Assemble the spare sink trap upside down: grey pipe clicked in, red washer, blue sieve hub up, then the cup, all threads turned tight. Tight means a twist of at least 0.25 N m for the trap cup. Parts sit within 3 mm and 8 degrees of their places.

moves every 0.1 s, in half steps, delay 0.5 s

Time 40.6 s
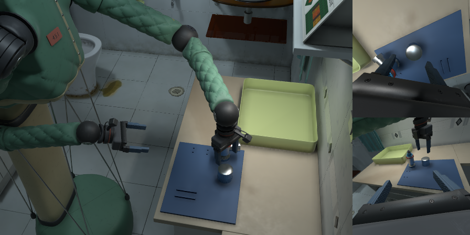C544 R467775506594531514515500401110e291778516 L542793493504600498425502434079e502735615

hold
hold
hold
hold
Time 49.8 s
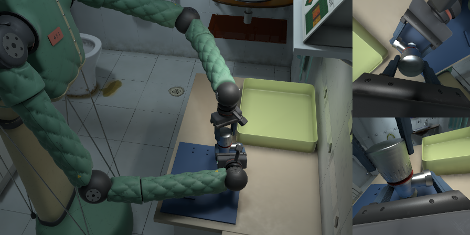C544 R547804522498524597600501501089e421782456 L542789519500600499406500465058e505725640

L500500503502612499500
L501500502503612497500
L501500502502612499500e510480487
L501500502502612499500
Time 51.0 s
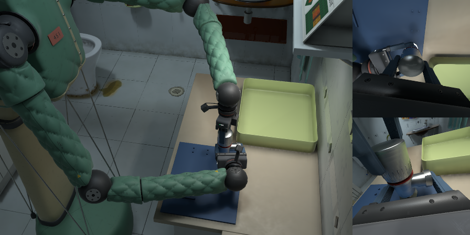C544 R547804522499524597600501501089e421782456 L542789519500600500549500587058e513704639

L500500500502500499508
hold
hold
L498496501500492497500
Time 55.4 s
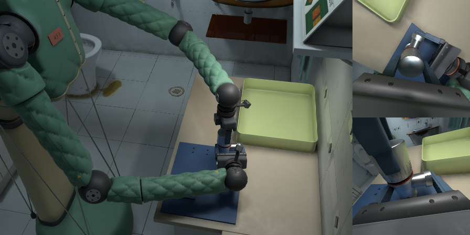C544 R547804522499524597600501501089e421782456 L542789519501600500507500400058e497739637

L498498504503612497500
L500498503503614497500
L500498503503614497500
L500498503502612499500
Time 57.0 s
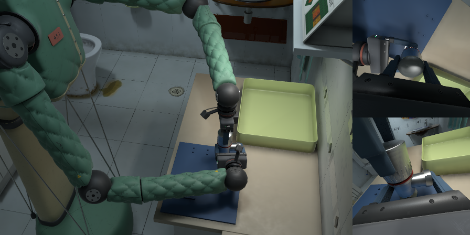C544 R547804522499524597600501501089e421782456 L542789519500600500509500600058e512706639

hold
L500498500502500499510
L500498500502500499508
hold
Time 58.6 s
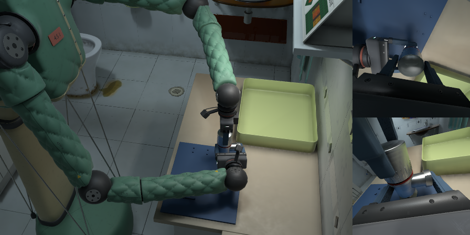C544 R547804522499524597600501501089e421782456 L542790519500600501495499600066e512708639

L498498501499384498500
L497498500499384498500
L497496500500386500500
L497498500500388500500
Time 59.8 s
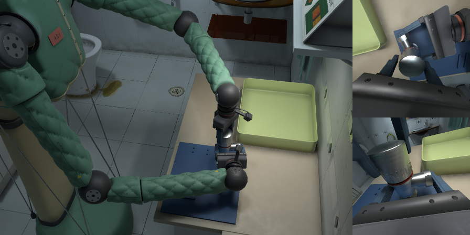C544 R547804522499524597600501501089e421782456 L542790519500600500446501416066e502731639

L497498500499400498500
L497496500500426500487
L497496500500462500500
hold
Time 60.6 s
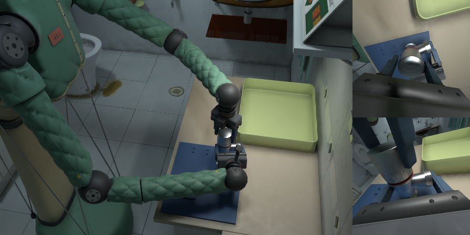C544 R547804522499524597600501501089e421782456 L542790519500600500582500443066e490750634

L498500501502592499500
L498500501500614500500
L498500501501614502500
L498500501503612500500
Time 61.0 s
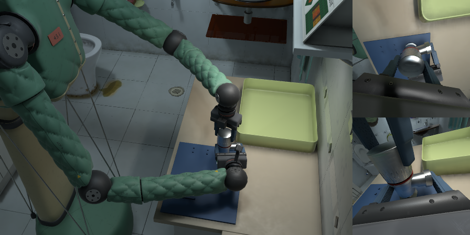C544 R547804522499524597600501501089e421782456 L542789519500600500585500447058e490750633

L498500501502614499500e527460501
L498500501502614499500
L498500501503616500500
L500500503503614500500
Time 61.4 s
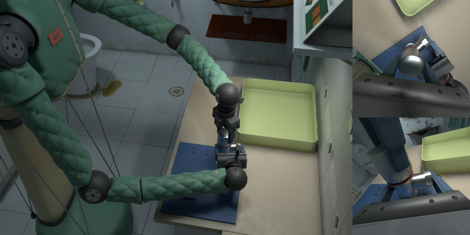C544 R547804522499524597600501501089e421782456 L542789519501600500546500411058e494743636

L498500504502614499500
L498500504503612497500
L500500503503616497500
L500500503503614497500
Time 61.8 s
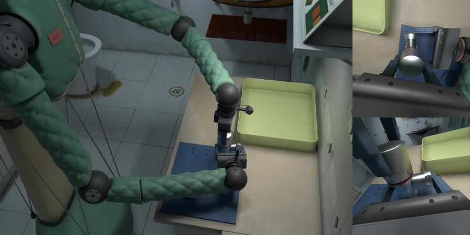C544 R547804522499524597600501501089e421782456 L542789519500600500467500406058e500734639

L500500503503612497500
L500500503502614499500
L500500503502616499500
L500500503502612499500
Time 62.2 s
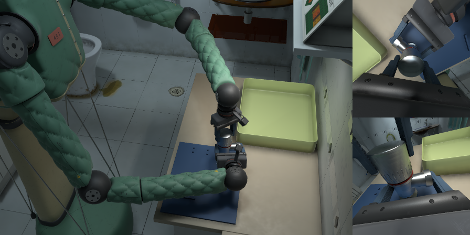C544 R547804522499524597600500501089e421782456 L542790519500600500408500460058e505725640

L500500503502616499500
L500500503502612499500
L500500503502612499500
L500500503502614499500
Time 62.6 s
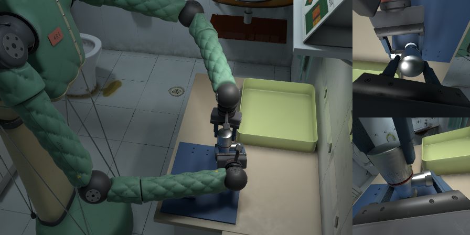C544 R547804522499524597600501501089e421782456 L542790519500600500409500541058e508717640

L500500503502612499500
L500500503502612499500
L501500502502606499500
L501500502502568499500
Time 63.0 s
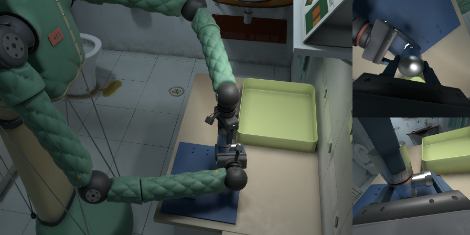C544 R547804522499524597600501501089e421782456 L542790519500600500468500595058e511710639

L501500502502528499500
hold
hold
L498500501502502499510
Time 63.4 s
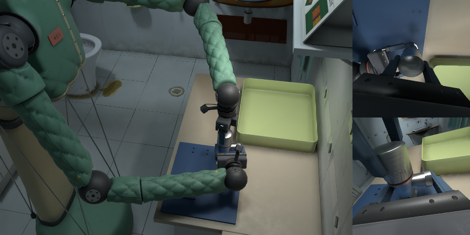C544 R547804522499524597600501501089e421782456 L542790519500600500547500588058e514703639

L498500501502502499508
hold
hold
L497496500502492499500
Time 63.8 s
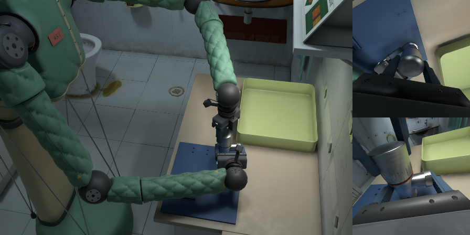C544 R547804522499524597600501501089e421782456 L542790519500600500571500570058e514701638

L497496500500452497500
L497496500499410498500
L498498501499390498500
L498498501500388500500
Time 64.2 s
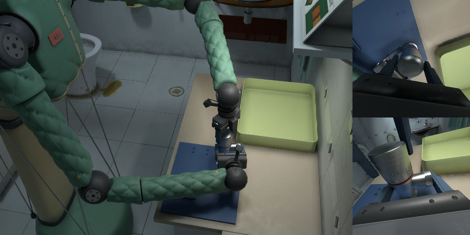C544 R547804522499524597600501501089e421782456 L542790520500600500572500569066e514701638

L497498500500384500500
L497496500499386498500
L497498500499386498500
L498498501499384498500e483544496
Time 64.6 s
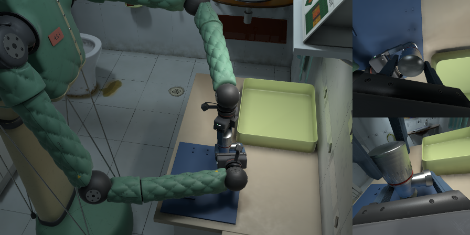C544 R547804522499524597600501501089e421782456 L542790519501600500545499589066e514703639

L498498501499386498500
L498498501499386498500
L497498500499386498500
L497498500500384500500
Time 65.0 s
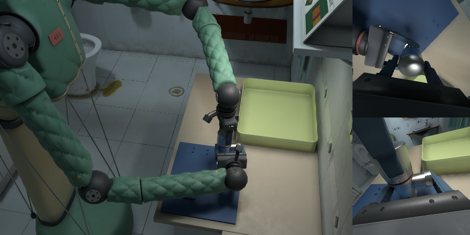C544 R547804522499524597600501501089e421782456 L542790519501600501465499594066e511709639

L499498498499384498500
L497498500499386498500
L497496500499384498500
L497496500500384500500
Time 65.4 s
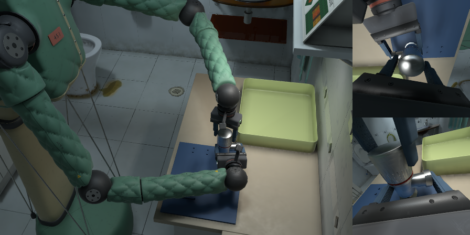C544 R547804522499524597600501501089e421782456 L542790520501600500407501536066e508717640

L497498500500384500500
L497498500499386498500
L498498501500386497500
L498498501502386499500e473552476
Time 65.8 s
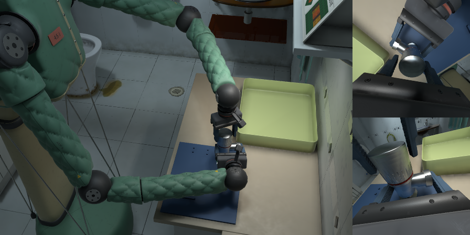C544 R547804522499524597600501501089e421782456 L542790519501600500411501455066e504725640

L498498501500384500500
L497500500499388498500
L497498500499394498500
L497498500499408498487
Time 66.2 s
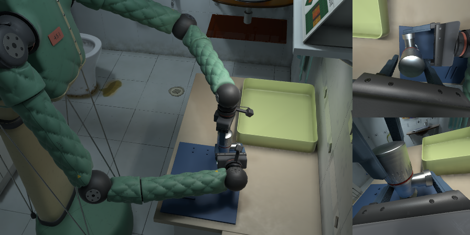C544 R547804522499524597600501501089e421782456 L542790519500600500475500403066e500734639

L498496501500446500500
L499496498500480500500
hold
L498498501
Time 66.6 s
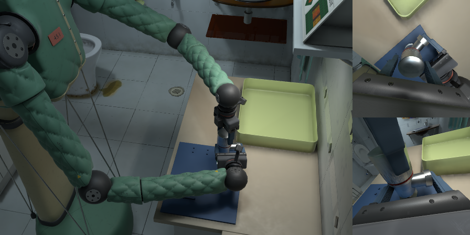C544 R547804522499524597600501501089e421782456 L542790520501600500554500416066e493745636

hold
hold
L498498501502546499500
L498498501502592499500
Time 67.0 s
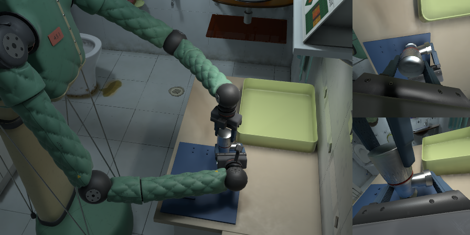C544 R547804522498524597600501501089e421782456 L542790519500600500585500447058e490750634

L498498501503612500500
L498498501503614500500
L498498501501616502500
L498498501501612502500
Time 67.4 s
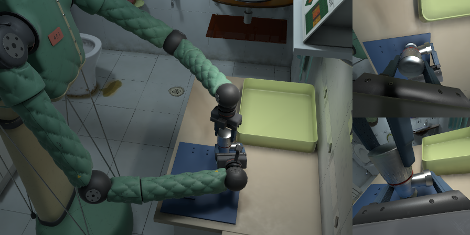C544 R547804522499524597600501501089e421782456 L542790519500600500585500447058e490750634

L497498503503614500500
L497498503503612500500
L497498503503614500500
L498498504503614500500
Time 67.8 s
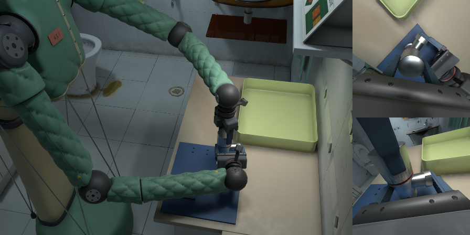C544 R547804522499524597600501501089e421782456 L542790519501600500527500404058e496740637

L498498504504612499500
L498498504504612499500
L500498503503616497500
L500498503502614499500
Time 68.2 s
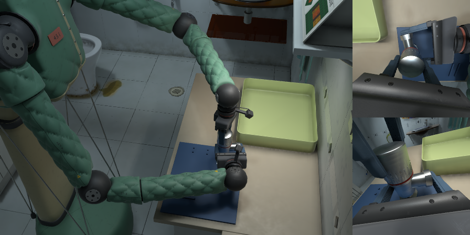C544 R547804522499524597600501501089e421782456 L542790519501600500447500415058e502731639

L500498503502614499500
L501498504502612499500
L501498504502612499500
L501498504502614499500
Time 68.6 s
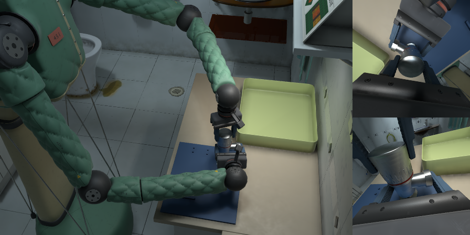C544 R547804522499524597600501501089e421782456 L542790519500600500402500481058e506722640

L500498503502614499500
L501498502502614499500
L501498502502614499500
L501498502502610499500
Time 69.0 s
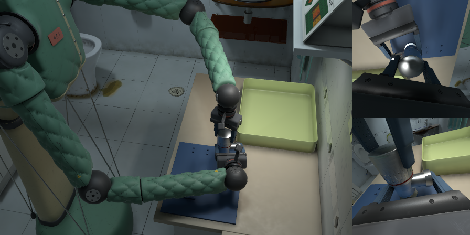C544 R547804522499525597600501501089e421782456 L542790519500600500420500560058e509714640

L501498502500600497500
L501498502500582497500
L498498501502564499500
L498498501503548500500
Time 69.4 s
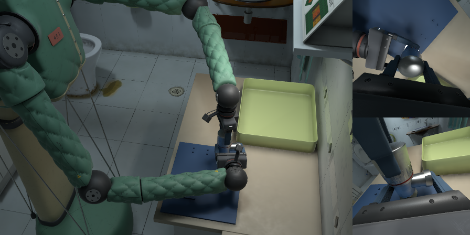C544 R547804522499524597600501501089e421782456 L542790519500600500490500599058e512707639

L498498501503528500500
hold
hold
L497498503502502499521
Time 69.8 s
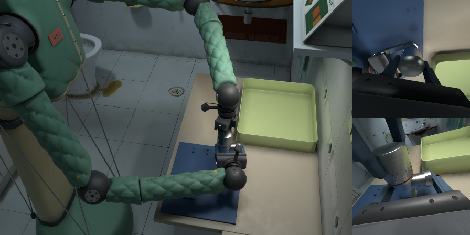C544 R547804522501524597600501499089e420783456 L542790519501600500555500584059e514702639

hold
hold
hold
hold
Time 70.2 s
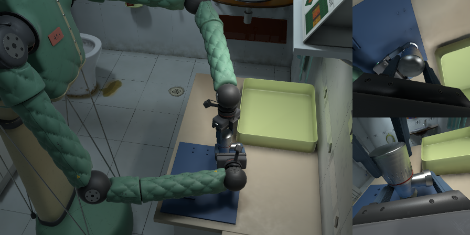C544 R547804522500524597600501500089e420782456 L542790519500600500571500570058e514701638

hold
hold
hold
hold
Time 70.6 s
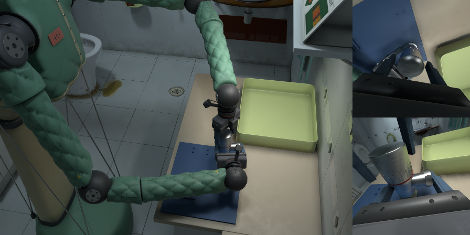C544 R547804522499524597600501501089e421782456 L542791520500600500572500570079e514701638

L499498498
hold
hold
hold
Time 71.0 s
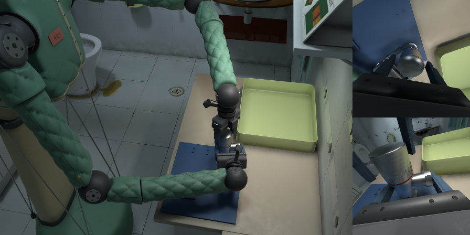C544 R547804522499524597600500501089e421782456 L542790520500600501572499570079e514701638

R500498500500500500521 L497482500
L496464501
L496446501
R497494497 L497434500
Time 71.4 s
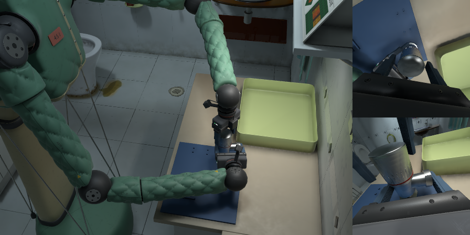C544 R547804522499524597600500501089e421782456 L542791519500600501572499570079e514701638

R497490484 L498426501
R497488468e512492495 L496428501
R498484460 L496436501
R497482458 L497448500
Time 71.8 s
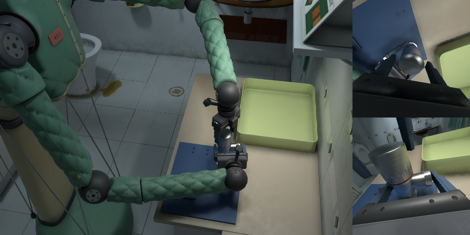C544 R547805522498524597600501501110e421782456 L542787519500600501572499569079e515699638

R499474452 L498464501
R500468446 L497478500
R500462446
R498464450
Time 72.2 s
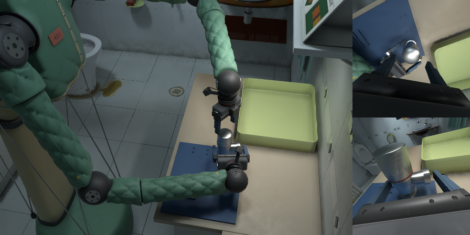C544 R547803519499524597600501501110e421782455 L542773519501600500572499570079e516692640

R499476467
hold
R498496501
hold
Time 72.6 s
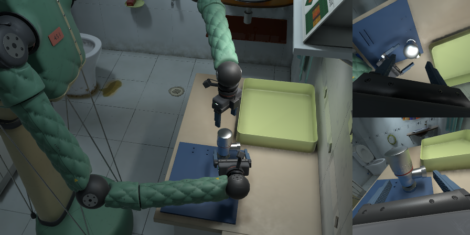C544 R547799509499524597600500501110e420780449 L541766519500600501572499570079e517688641

hold
hold
hold
hold
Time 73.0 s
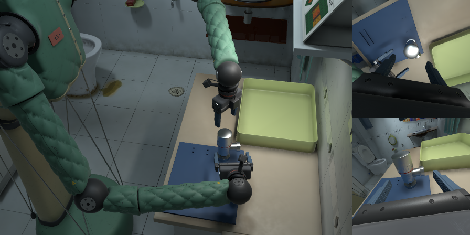C544 R547794502499524597600501501110e420778445 L541765519500600501572499570079e517688641

hold
hold
hold
hold
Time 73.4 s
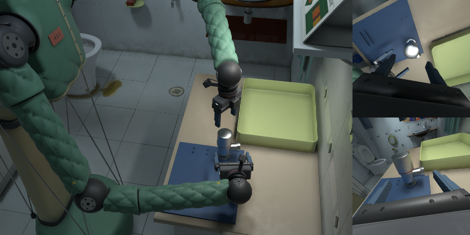C544 R547794502499524597600501501110e420778445 L541766519500600501572499570079e517688641

hold
hold
hold
hold
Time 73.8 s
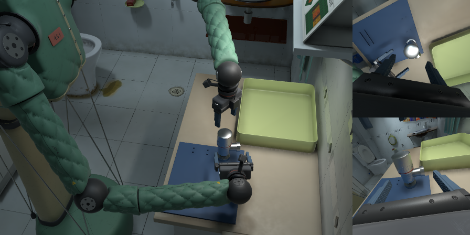C544 R547794502499524597600501501110e420778445 L541766519500600501572499570079e517688641

hold
hold
hold
hold
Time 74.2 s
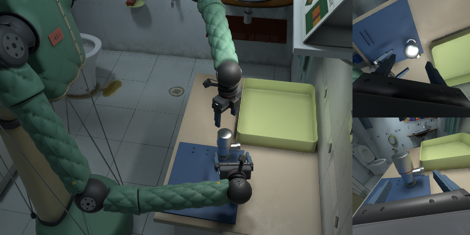C544 R547794502498524597600501501110e420778445 L541766519500600501572499570079e517688641

hold
hold
hold
hold
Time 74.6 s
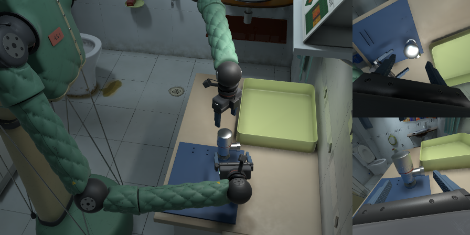C544 R547794502498524597600501501110e420778445 L541766519500600501572499570079e517688641

done
